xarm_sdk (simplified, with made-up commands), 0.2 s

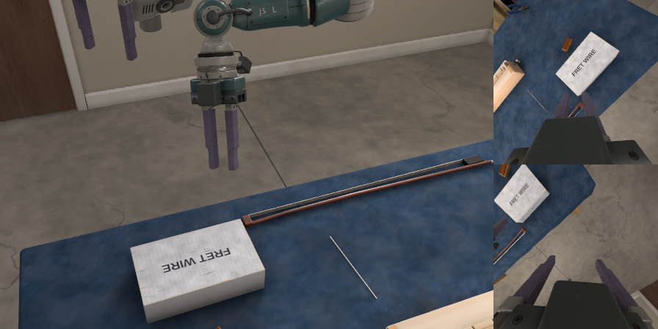R 290 54 304, 0 0 -100, 0 -100 0, 80. L 345 304 178, 36 25 -90, 8 -97 -24, 25. Camera 879 604 692, -69 -33 -65, -44 90 1
right.set_servo_cartesian([290.3, 53.7, 304.3, 180.0, 0.0, 0.0])
right.set_gripper_position(850)
left.set_servo_cartesian([344.8, 303.6, 177.9, -165.3, -21.7, -0.8])
left.set_gripper_position(262)

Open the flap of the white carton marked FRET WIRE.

right.set_servo_cartesian([290.3, 53.6, 304.2, 180.0, 0.0, 0.0])
left.set_servo_cartesian([350.4, 286.0, 135.8, -159.1, -30.1, -3.0])
left.set_gripper_position(0)
